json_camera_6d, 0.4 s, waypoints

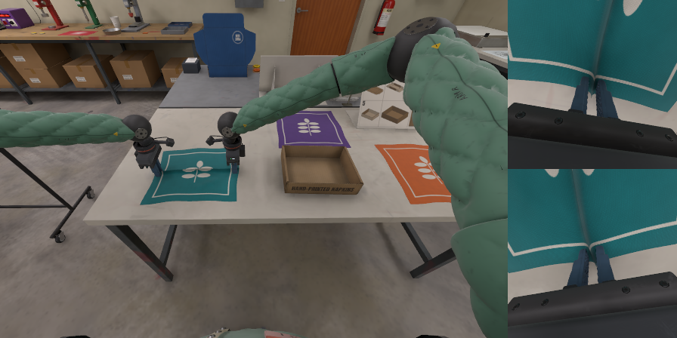R -78 0 807, 0 70 71, -6 -71 70, 14. L -386 12 794, 0 70 71, 6 71 -70, 14. Base. Head 0 45. Camera 588, 0 -70 -71
{"right": {"position": [-0.078, 0.000, 0.807], "rotation": [-0.998, 0.043, -0.042, -0.060, -0.710, 0.701], "gripper": 0.014}, "left": {"position": [-0.386, 0.012, 0.794], "rotation": [0.998, -0.038, 0.041, 0.056, 0.711, -0.701], "gripper": 0.014}, "base": [0.000, 0.000, 0.000], "head": [-0.001, 0.784]}

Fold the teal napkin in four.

{"right": {"position": [-0.078, 0.001, 0.808], "rotation": [-0.998, 0.041, -0.041, -0.058, -0.710, 0.702], "gripper": 0.009}, "left": {"position": [-0.387, 0.013, 0.795], "rotation": [0.998, -0.039, 0.040, 0.056, 0.710, -0.702], "gripper": 0.009}, "base": [0.000, 0.000, 0.000], "head": [-0.002, 0.782]}
